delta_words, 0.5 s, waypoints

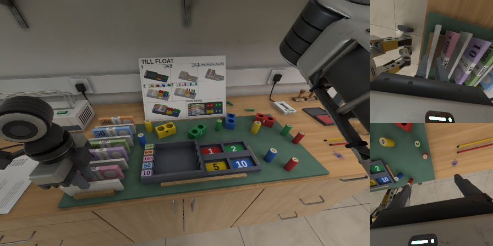R 477 215 323, 0 100 0, 99 0 13, 110. L -263 346 174, 0 100 0, -12 0 99, 19. Base. Camera 436, 0 65 76, 100 0 0

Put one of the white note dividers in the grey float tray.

R right 0 L left 1 down 25 tipaway 0 B500500500
